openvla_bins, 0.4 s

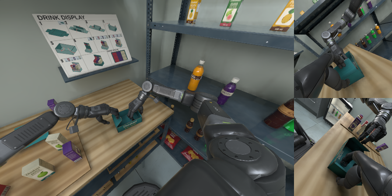R -71 124 666, -3 75 66, -82 36 -45, 44, tips 15 17 124, 24 77 125, 6 76 125, -10 40 66, -22 39 59. L -198 123 560, 28 60 75, -82 55 -14, 41, tips 15 -18 124, 23 -74 125, 6 -75 125, -10 -40 66, -21 -39 60. Base. Head -34 40. Camera 548, 2 -75 -66

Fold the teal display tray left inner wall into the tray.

128 128 128 128 128 128 118 128 128 128 128 128 128 128 128 128 128 128 128 128 128 128 139 138 146 117 116 143 113 128 128 128 129 128 128 128 128 128 128 128 128 128 128 128 128 128 128 128 128
